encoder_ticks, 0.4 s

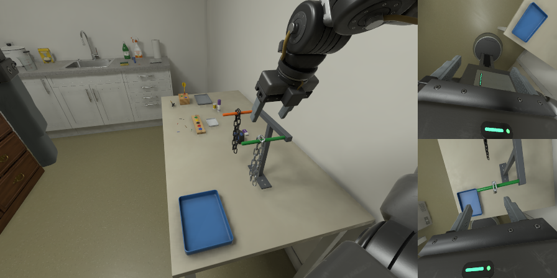R joints 165 52 -125 131 -83 27 -5, 405 -381 1234, 37 -10 -92, -28 -96 -1, 71. L joints 166 13 -106 107 -66 71 -171, 306 81 1349, 0 0 -100, 0 -100 0, 110. Torso joints 734. Base. Head -30 35. Camera 126 -44 1447, 71 -41 -58, -50 -87 0
3925,2637,629,3540,1098,2360,1991,71,3937,2199,845,3260,1292,2861,99,110,734,0,0,2048,1708,2449

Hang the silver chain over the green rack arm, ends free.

3958,2610,648,3547,1098,2416,2017,70,3936,2198,845,3260,1292,2860,100,110,734,0,0,2048,1708,2449
